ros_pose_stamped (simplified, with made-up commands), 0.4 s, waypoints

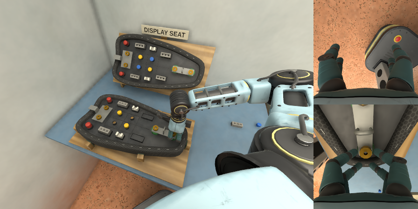R 318 -254 903, -6 -5 -100, 64 -77 0, 34, tips 18 -25 131, 19 25 131, -19 17 129, -19 -17 129. L 64 318 485, 0 0 -100, 48 -88 0, 112, tips 19 66 131, 19 -66 131, -19 -66 131, -19 66 131. Base. Head -29 50. Camera 119 -37 1452, 56 -31 -77, -48 -88 0
right_pose: {position: {x: 0.3177, y: -0.2541, z: 0.9026}, orientation: {x: 0.940, y: 0.337, z: -0.038, w: 0.013}}
right_gripper: {position: 0.0336}
right_thumb: {thumb_x: 0.0184, thumb_y: -0.0250, thumb_z: 0.1306}
right_index: {index_x: 0.0186, index_y: 0.0248, index_z: 0.1308}
right_middle: {middle_x: -0.0186, middle_y: 0.0166, middle_z: 0.1288}
right_ring: {ring_x: -0.0186, ring_y: -0.0166, ring_z: 0.1289}
left_pose: {position: {x: 0.0635, y: 0.3181, z: 0.4850}, orientation: {x: -0.969, y: -0.247, z: 0.001, w: 0.000}}
left_gripper: {position: 0.1117}
left_thumb: {thumb_x: 0.0186, thumb_y: 0.0661, thumb_z: 0.1310}
left_index: {index_x: 0.0186, index_y: -0.0661, index_z: 0.1311}
left_middle: {middle_x: -0.0186, middle_y: -0.0661, middle_z: 0.1311}
left_ring: {ring_x: -0.0186, ring_y: 0.0661, ring_z: 0.1310}
base: {forward: 0.0000, left: 0.0000, turn_left: 0.000}
head: {pan: -0.501, tilt: 0.872}

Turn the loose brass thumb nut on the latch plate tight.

right_pose: {position: {x: 0.3317, y: -0.2618, z: 0.9026}, orientation: {x: 0.702, y: 0.711, z: -0.032, w: 0.030}}
right_gripper: {position: 0.0250}
right_thumb: {thumb_x: 0.0184, thumb_y: -0.0201, thumb_z: 0.1315}
right_index: {index_x: 0.0186, index_y: 0.0208, index_z: 0.1308}
right_middle: {middle_x: -0.0186, middle_y: 0.0176, middle_z: 0.1308}
right_ring: {ring_x: -0.0186, ring_y: -0.0176, ring_z: 0.1309}
left_pose: {position: {x: 0.0635, y: 0.3181, z: 0.4850}, orientation: {x: -0.971, y: -0.240, z: 0.000, w: 0.000}}
base: {forward: 0.0000, left: 0.0003, turn_left: 0.000}
